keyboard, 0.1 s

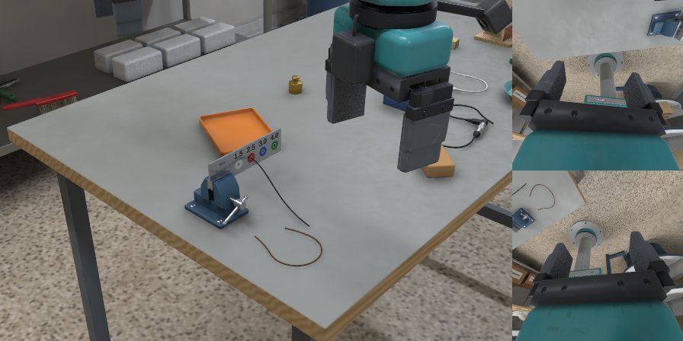R 109 269 515, 0 100 0, 49 0 -87, 93. L -211 301 946, 0 100 0, 48 0 -87, 94. Camera 1352, -1 52 86, 100 1 0

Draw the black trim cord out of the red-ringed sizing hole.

R> a3 f2 w10 e3 x21
